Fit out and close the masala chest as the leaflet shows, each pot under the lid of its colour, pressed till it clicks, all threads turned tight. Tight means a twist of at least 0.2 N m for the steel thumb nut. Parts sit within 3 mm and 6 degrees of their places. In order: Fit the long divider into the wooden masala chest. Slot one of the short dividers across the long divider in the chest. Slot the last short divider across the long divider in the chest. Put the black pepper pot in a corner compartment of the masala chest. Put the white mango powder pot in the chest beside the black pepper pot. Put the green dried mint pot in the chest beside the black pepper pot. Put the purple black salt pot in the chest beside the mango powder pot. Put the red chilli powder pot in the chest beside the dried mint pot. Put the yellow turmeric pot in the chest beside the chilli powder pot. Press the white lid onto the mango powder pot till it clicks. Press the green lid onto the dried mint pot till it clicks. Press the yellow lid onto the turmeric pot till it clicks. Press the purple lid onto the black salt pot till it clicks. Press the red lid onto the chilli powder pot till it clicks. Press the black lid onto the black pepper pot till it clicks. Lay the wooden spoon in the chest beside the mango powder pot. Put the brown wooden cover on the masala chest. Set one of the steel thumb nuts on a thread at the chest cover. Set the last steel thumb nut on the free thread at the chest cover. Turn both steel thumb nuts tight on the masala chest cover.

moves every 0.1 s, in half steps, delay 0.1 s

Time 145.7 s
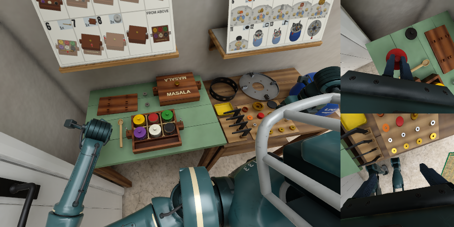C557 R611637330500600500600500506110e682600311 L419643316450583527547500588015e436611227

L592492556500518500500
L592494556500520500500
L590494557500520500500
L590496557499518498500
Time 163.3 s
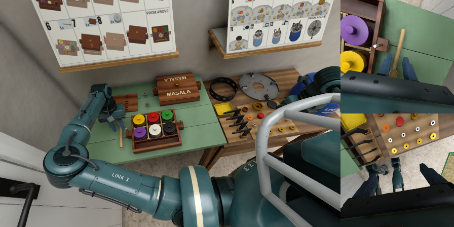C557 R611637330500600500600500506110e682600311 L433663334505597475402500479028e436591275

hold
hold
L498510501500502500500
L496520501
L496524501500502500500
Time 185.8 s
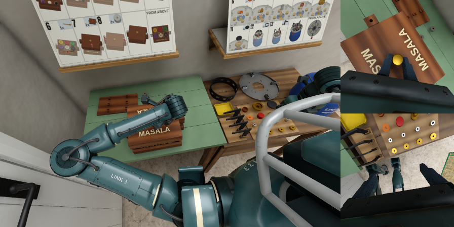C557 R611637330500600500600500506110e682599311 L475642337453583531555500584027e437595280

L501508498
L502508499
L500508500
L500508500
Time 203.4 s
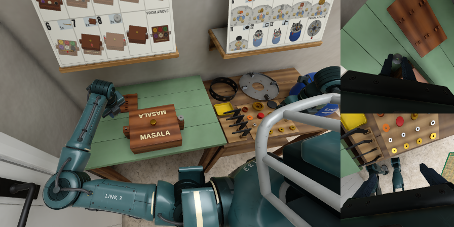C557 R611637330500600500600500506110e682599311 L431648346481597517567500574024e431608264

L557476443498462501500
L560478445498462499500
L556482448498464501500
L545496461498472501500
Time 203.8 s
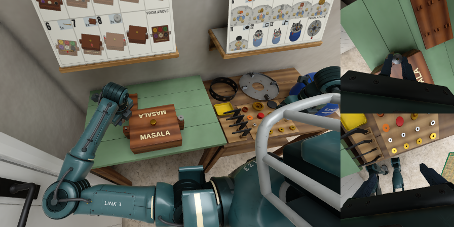C557 R611637330500600500600500506110e682599311 L443643334477597511545500589024e431610260

L531510475498480499500
L515512488
hold
hold
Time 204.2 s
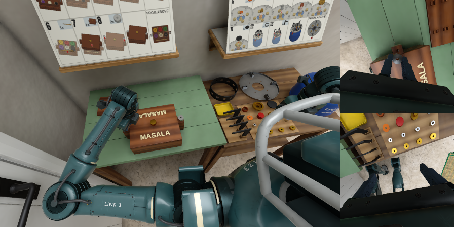C557 R611637330500600500600500507110e682599311 L449644329476597507534501594024e430611260

hold
L503498503 B500500501
L506498509 B500500504
L510500516501504502500 B499500508
L515500523500506500500 B499500512
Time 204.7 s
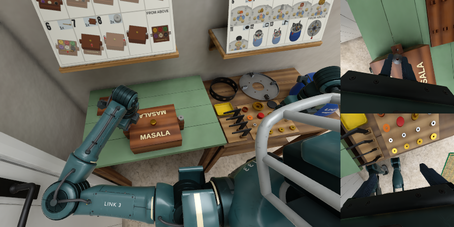C557 R610637330500600500600500507110e681599311 L449644329476597507533501594024e431610260

L518500528500506500500 B498500516
L522500534500506500500 B498500518
L522500535502508499500e508468531 B498500520
L522500535502508499500e508470531 B498500520
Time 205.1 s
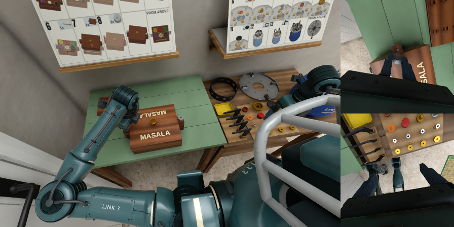C557 R606637332500600500599500512110e678599316 L449644329476597507534502594024e431605259

L522498535500508500500 B498500520
L522500534500508500500 B498500519
L520500530500508500500 B499500517
L516500522 B499500513
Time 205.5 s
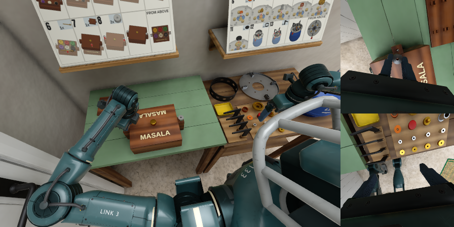C557 R601637333500600500598500518110e674599321 L449644329476597507534502594024e432599257

L510500516500504500500 B499500509
L505500509 B499500505
hold
hold
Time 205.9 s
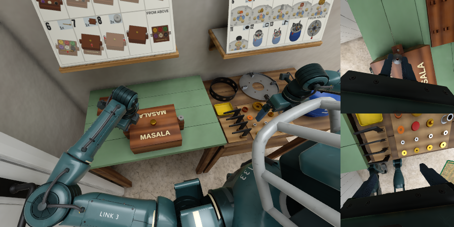C557 R599637334500600500598500520110e672599324 L449644329476597507534502594024e433597256

L500500500
L496502501
L492504502
L490506503
L490506503
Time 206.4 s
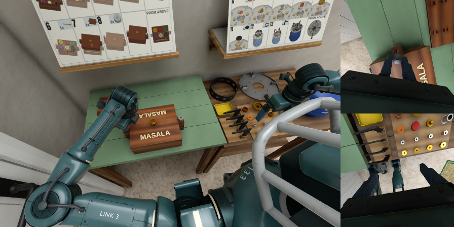C557 R599637334500600500598500520110e672599324 L448645329476597507534502594024e433598256

L490506503
L493506504
L493506504
L492506502
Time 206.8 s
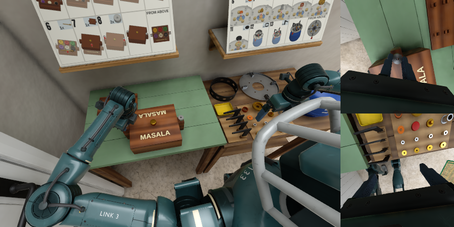C557 R599637334500600500598500520110e672599324 L446646330476597507534502594024e432598256

L496508501
L498510501
L496508501499500498500
L496504501
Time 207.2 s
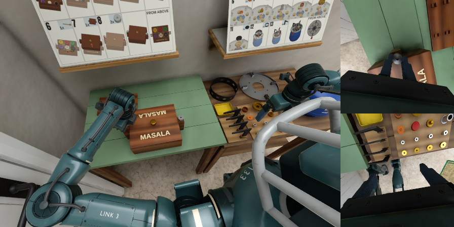C557 R599637334500600500598500520110e672599324 L445648330476597507534502594024e432599256

L498506501
L500510500
L500512500
L500508500
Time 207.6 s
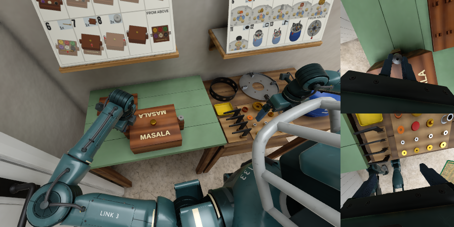C557 R599637334500600500598500520110e672599324 L445650330477597507534502594024e432599256

L500504500
hold
hold
L500500500
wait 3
R488500501500498500460 L500500500500500500516
R469500502500498500460
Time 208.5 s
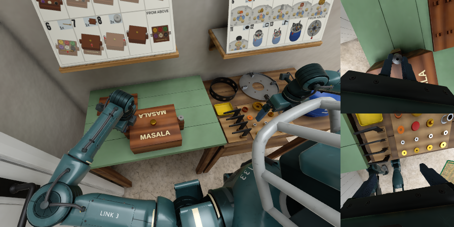C557 R599637334500600500598500521109e672599324 L445650330477597507534501594024e432600256

R445502504500496500460
R425502508501492502460
R409502510501492502460 L498502501498500494500
R401502510500492500464e407478546 L498504501496500486500
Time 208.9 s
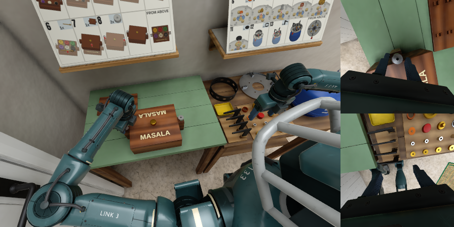C557 R586638335500600500597500525073e662597331 L445650330477597507534501594040e432600256

R399502509500490500500 L500502500494500477500
R399502511500490500500 L500500500493500473500
R397502511501490502500 L500500500493500475500
R397502509501490502500 L501500502495496481500
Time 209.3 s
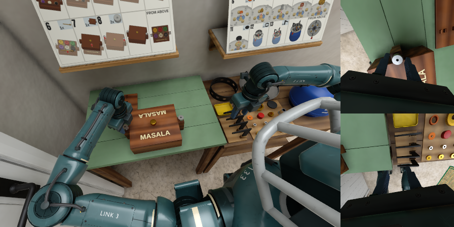C557 R564638337501600499595500532042e641594341 L444650330494600502534500594040e432601256

R399502509501490502500 L500500500497472490500
R399502511502492501500e402494504 L500500500498446499500
R399502511502492499500e401492496 L500500500498420501500
R397502511500490500500e402496489 L500500500500400500500
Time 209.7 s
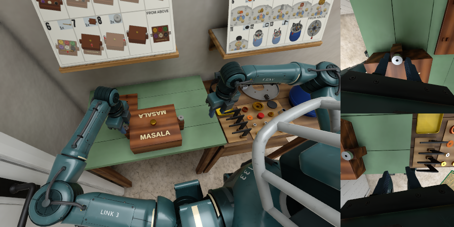C557 R541638339500600500593500538042e619593343 L445650330500600500506500600040e432601257

R397504511501490502500 L500500500500392500500
R399506511501490502500 L500500500500390500500e501492498
R402512512501490502500 L500500500500390500500
R410518512502492501500 L500500500500390500500
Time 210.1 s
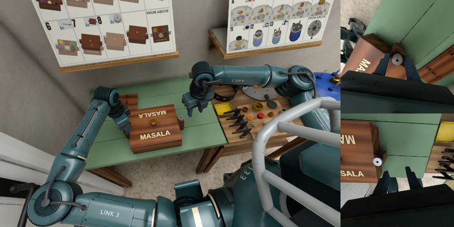C557 R519640341501600499589500545042e597593340 L444650330500600500432500573040e432600257

R436526509502494501500 L500500500500388500500
R462530506 L500500500500388500500e501498502
R485520504 L500500500500390500500
R496508501 L500500500500390500500e502492499
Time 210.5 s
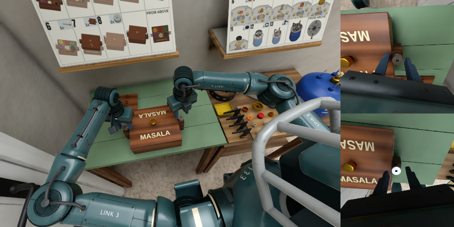C557 R507645342500600500588500548042e582597334 L445650331500600500400500499040e432600256

L499500498499390498500
L500498500500390500500
L500500500500390500500
L501500502500390500500e501492498
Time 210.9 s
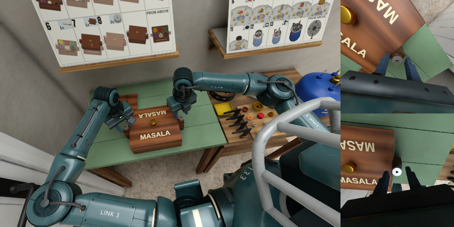C557 R507646342500600500588500548042e582597334 L444650330500600500433500425040e432599256

L500500500500390500500e500500500
L500498500500394500500
L500502500499408498500
L500500500500430500500
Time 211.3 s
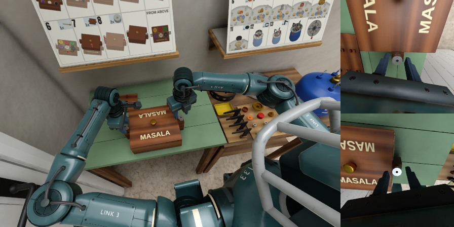C557 R507646342500600500588500548042e582597334 L444650330500600500507500400040e432599256

L500500500500462500500
L500500500500488500500
hold
hold
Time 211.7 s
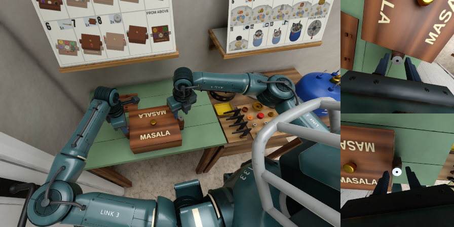C557 R507646342500600500588500548042e582597334 L444650330500600500531500405040e432599257

R499506498
R501512496 L498502499
R500518494
R501520496
R499518498
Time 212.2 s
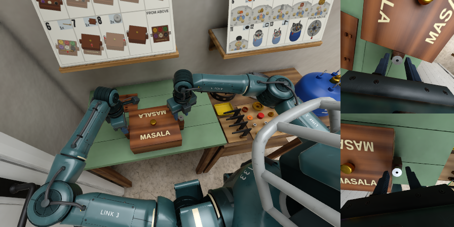C557 R507648341500600500588500548042e582598335 L444650330500600500531500405040e432600256

R500514500
R500508500
hold
hold
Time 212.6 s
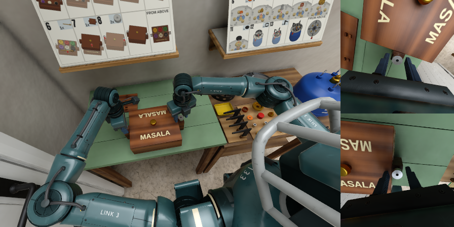C557 R507651341500600500588500548042e582600335 L444651330500600500531500405040e432600256

R500500500500498500479 L500500500500500500481
hold
R500500500500500500500
hold
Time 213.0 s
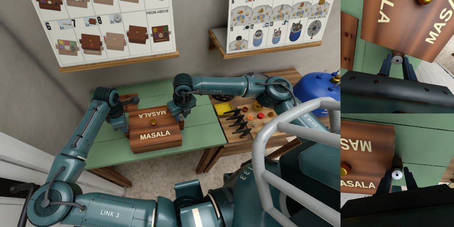C557 R507651341500600500587500549028e582600335 L444651330500600500531500405025e432600256

hold
hold
R500500500500514500495 L500500500500512500495
R500500500500536500500 L500500500500536500500
R500500500500562500500 L500500500500564500500
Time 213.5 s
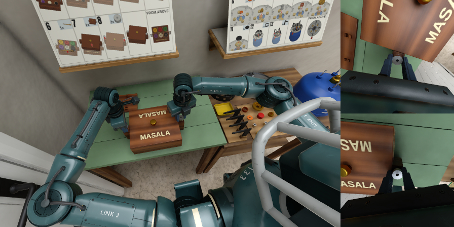C557 R507651341500600500589500545024e582600335 L444651330500600500528500404024e432600256

R500500500500588500500 L500500500500590500500e500498500
R500500500500604500500 L502500499500604500500
R500500500500610500500 L502500499500610500500
R498500501500612500500 L502500499499610498500
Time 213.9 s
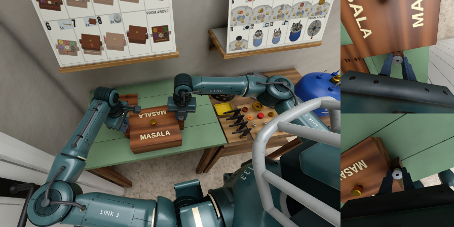C557 R507651341500600500599500486024e582598335 L444651330500600500467500406024e432600256

R498500501500610500500 L501498498499610498500e499502498
R498500501501610502500 L499498498500610500500
R496500501501610502500 L499498498500612500500
R496500501501610502500 L499498498500612500500e500500500
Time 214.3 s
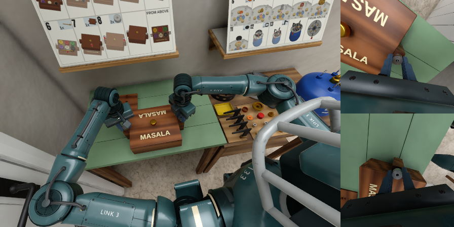C557 R507651341501600500556500417024e582597334 L444651331500600500408500461024e432601257

R497498503501612502500e500480494 L499498498500610500500
R497498503501612502500 L499498498500610500500
R497498503501610502500 L499498498500610500500
R497498503501610502500 L500498500500610500500e500498500
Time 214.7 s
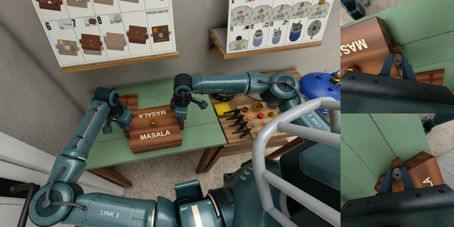C557 R507651341500600499476500403024e582593333 L444651330500600500409500542024e432601256

R497498503500610500500 L500498500500610500500
R499498502500612500500 L500498500500610500500
R499498502502612501500 L500498500500610500500
R499498502502610501500 L500498500502610499500e500500500
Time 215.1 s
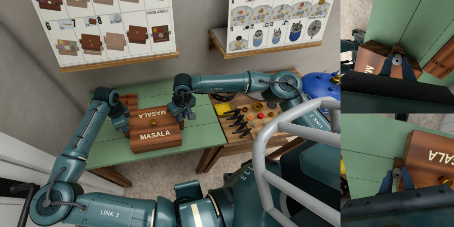C557 R507651340500600499412500452024e582590332 L444651330500600500469501595024e432602257

R499498504500610500500 L498498501502612499500
R499498504500610500500 L498498501500612500500
R499498504500612500500 L498498501501610502500e501500502
R499498504500612500500 L500498500502610501500
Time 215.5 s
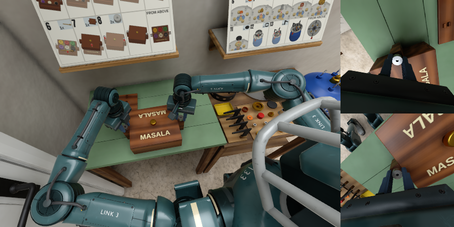C557 R507651340500600499405500532024e581587330 L444651330500600499550500587024e432602257

R501498504500610500500 L500498500502610499500
R501496502500598500500 L500498500500598500500e500500500
R501496502502578499500 L500498500500578500500
R501496502502550499500 L500498500500550500500
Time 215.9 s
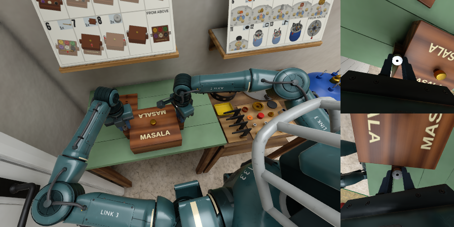C557 R507651341500600499456500590024e580584328 L444651330500600500597500526024e432603257

R501496502500522500500 L500498500500522500500
hold
hold
hold
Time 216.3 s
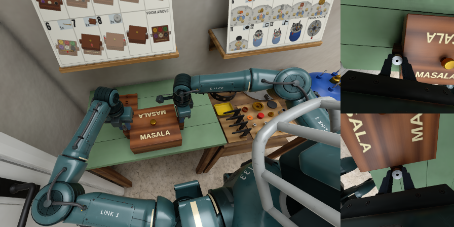C557 R507651341500600500478500598024e580583327 L444651330500600500600500503024e431603257

hold
hold
L500496500
hold
hold
R501496502500500500510 L500496500500500500510
R501496502500500500509 L500496500500500500509
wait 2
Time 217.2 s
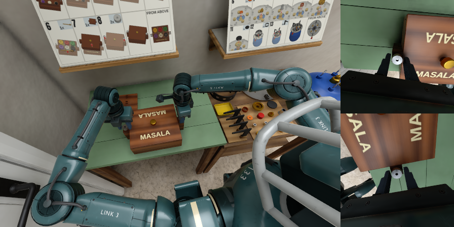C557 R507651341500600500478500598033e580582327 L444650330500600500600500503033e431603257

R500502500500492500500 L500502500500492500500
R500502500500478500500 L500502500500478500500
R502502499500458500500 L500502500500458500500
R500502500500440500500 L500500500500434500500e501492496
